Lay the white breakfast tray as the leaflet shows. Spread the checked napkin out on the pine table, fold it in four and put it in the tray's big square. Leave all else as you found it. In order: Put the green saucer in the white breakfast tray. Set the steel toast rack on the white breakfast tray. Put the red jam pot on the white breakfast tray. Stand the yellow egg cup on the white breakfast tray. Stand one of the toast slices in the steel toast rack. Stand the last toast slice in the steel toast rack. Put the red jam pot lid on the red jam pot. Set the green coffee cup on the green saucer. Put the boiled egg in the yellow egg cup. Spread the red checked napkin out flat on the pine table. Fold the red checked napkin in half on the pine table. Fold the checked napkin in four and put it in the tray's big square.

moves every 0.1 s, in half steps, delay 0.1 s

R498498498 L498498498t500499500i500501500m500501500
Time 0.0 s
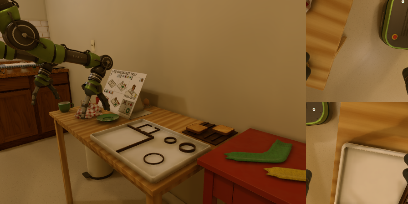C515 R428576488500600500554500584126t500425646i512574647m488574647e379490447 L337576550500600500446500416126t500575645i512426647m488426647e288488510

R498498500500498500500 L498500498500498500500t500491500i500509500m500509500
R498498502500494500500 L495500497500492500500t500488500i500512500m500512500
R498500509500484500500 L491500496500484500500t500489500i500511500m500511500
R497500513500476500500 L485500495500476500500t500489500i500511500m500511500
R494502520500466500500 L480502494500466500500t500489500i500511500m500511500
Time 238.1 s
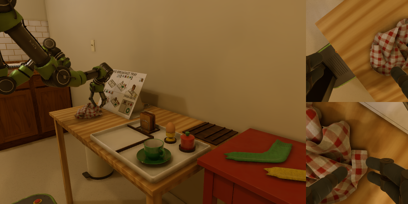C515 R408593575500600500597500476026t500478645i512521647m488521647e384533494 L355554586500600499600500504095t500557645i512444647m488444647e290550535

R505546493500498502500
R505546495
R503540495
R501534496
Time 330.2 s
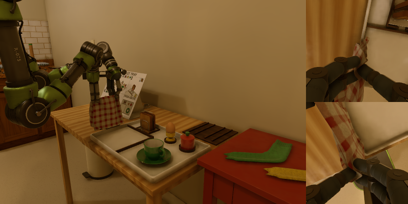C515 R429563491499600500534500406000t500491644i512503645m488503646e396550412 L449564511500600500572500430000t500509645i512496647m488497646e359540502

R552570443500496498500 L552570443
R551572441500496500500 L551572441
R553574438 L551574439500502498500
R551572439500496500500 L553572438
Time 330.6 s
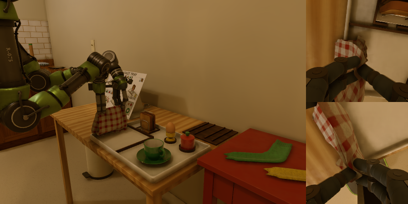C515 R437575482500600500536500407000t500491644i512503645m488503646e391550405 L457575502499600500571501429000t500509645i512496647m488497646e363539499

R553570438500496498500 L553570440502504498500
R551568441500496498500 L551568441
R551564441500496498500 L549564441500504498500
R548560445 L548560443
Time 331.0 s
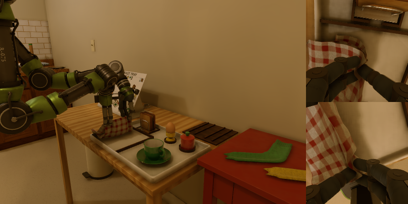C515 R446586472500600500538500408000t500491644i512503645m488503646e388550403 L466586492499600500569501428000t500509645i512496647m488497646e368536495

R543554448 L543552448
R537546454 L537544454
R531536461 L531534463
R524528469 L526526468
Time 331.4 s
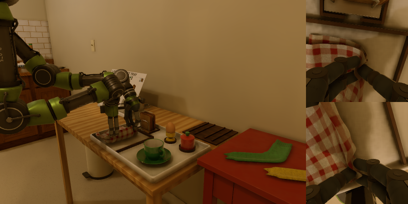C515 R453595464500600500539500408000t500491644i512503645m488503646e386550403 L473595484500600500569500427000t500509645i512496647m488497646e374532493

R518520478 L518520478
R511512485 L511512485
R507506493 L505506493
L501500496
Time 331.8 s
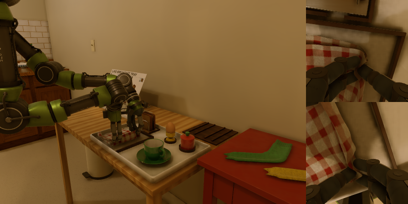C515 R456598460500600500539500408000t500491644i512503645m488503646e386550404 L476598481500600500569500427000t500509645i512496647m488497646e379529491

hold
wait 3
R500500498500498500500 L500500498
R501502496 L502504498
R503506495 L503506495
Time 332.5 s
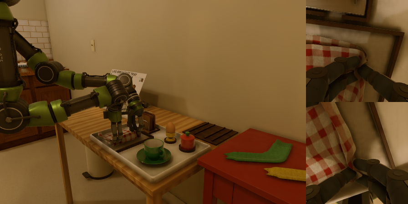C515 R456599460500600500539500408000t500491644i512503645m488503646e387550404 L477599480500600500569500427000t500509645i512496647m488497646e379528491

R505508495 L505508495
R505508495 L505508493502502500500
R505506495
R501502496502500500500 L501502496
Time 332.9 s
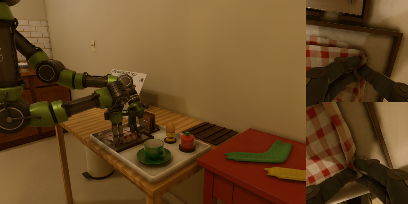C515 R457600459500600500540500408000t500491644i512503645m488503646e387550404 L478600479500600500569500427000t500509645i512496647m488497646e381527491

R500500498
hold
hold
Rt500514494
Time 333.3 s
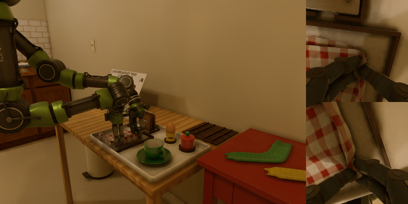C515 R458600459500600501540501408000t500491644i512503645m488503646e387550405 L478601479500600501568500427000t500509645i512496647m488497646e381526490

Rt500508496i500497497m500497497 Lt500491495i500505496m500505496
Rt500496500i500509500m500509500 Lt500504499i500492499m500492499
Rt500488501i500517501m500517501 Lt500513501i500484500m500483500
Rt500485502i500518502m500517502 Lt500515502i500483501m500482501
Ri500512501m500512501
Rt500496500m500505500 Lt500504500i500495500m500494500
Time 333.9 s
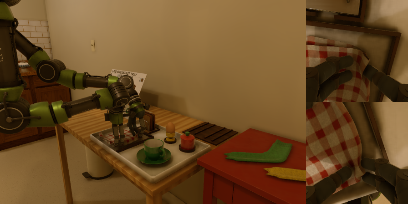C515 R458600459500600501540501408018t500481645i512517646m488517646e387550405 L478601479500600501568500427017t500518645i512484646m488484646e381526490

Rt500499500i500501500 Lt500501500m500499500
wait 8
L498496500
L498492500
R498496500 L496488501
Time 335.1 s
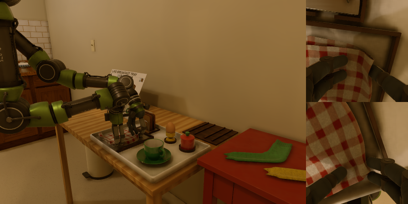C515 R458600459500600501540501408027t500477645i512522646m488522646e387550405 L478600479500600501568500427027t500523646i512479646m488479646e381526490

R498492500 L496482503
R498488500 L495476503
R496480501 L493474506
R494474501 L491478506
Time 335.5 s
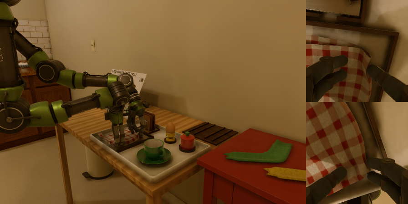C515 R458599459500600501540501408027t500477645i512522646m488522646e387550405 L478598479500600501568500427027t500523646i512479646m488479646e381527490

R493474504 L489494508
R491478506 L489510506
R491490508 L493524506
R491504508 L495530503
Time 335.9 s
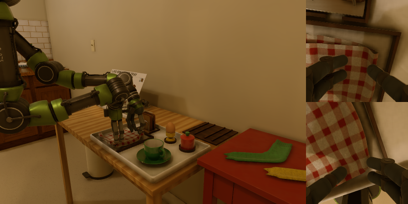C515 R457596460500600501540501408027t500477645i512522646m488522646e387550404 L477597480500600501568500427027t500523646i512479646m488479646e379528491

R493520506
R495530503 L498504500
R496530501 L498474500
R496522501 L496448501
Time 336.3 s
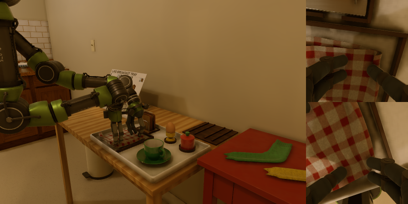C515 R456598460500600500540501408027t500477645i512522646m488522646e387550404 L477601481500600500568500427027t500523646i512479646m488479646e380528491

R496506499 L492426502
R496486499 L483416508
R495460497 L467416517500498500500
R493440495 L445424530500496500500
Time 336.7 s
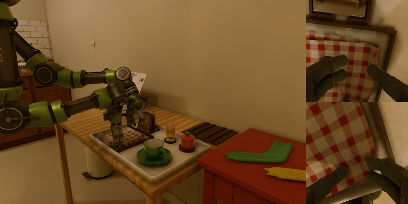C515 R456600460500600501540501408027t500477645i512522646m488522646e386550404 L476589481501600501568500427027t500523646i512479646m488479646e377530491

R493426493 L419436543
R492420489500504500500 L399448553498494502500
R492420483498510500500 L384456560498494502500
R495424475498518500500 L377460566500494502500
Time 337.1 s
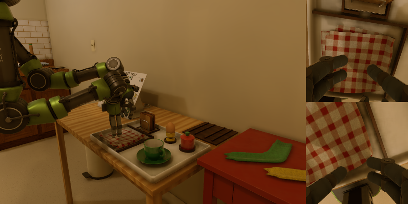C515 R455589459500600501539501408027t500477645i512522646m488522646e386550404 L464579488501600500570500429027t500523646i512479646m488479646e368536493

R496432462498526500500 L373462567500494500500
R499438453500534500500 L373464569500494500500
R499444447500538500500 L373464569500494502500
R501446445500540500500 L375464568500494502500
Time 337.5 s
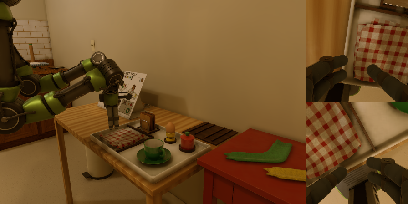C515 R455578453500600500525500403027t500477645i512522646m488522646e385549404 L444573499501600500572499431027t500523646i512479646m488479646e352544495

R501450447498538500500 L382466563500494502500
R501456453498534500500 L397470554
R501466463498528500500 L419478543500496502500
R501476473500520498500 L443484530
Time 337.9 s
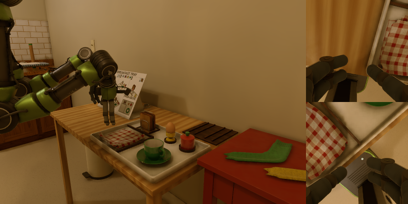C515 R455570445500600500505500400027t500477645i512522646m488522646e381549404 L426568509501600500574499433027t500523646i512479646m488479646e339547496

R499486484500512498500 L467490517
hold
hold
hold
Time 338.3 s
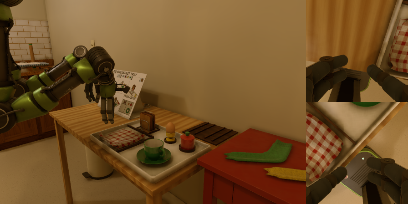C515 R455568443500600500498500400027t500477645i512522646m488522646e380549404 L421566512500600500575500434027t500523646i512479646m488479646e335548496

hold
hold
hold
hold
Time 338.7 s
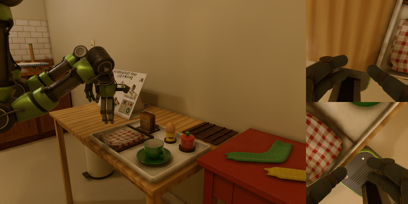C515 R455568443500600500498500400027t500477645i512522646m488522646e380549404 L421566512500600500575500434027t500523646i512479646m488479646e335548496

L498500500
hold
hold
hold
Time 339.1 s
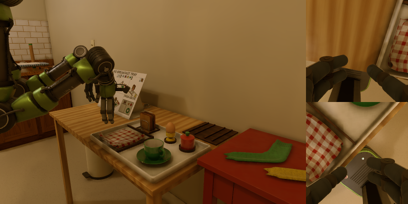C515 R455568443500600500498500400027t500477645i512522646m488522646e380549404 L421566512500600500575500434027t500523646i512479646m488479646e335548496

done
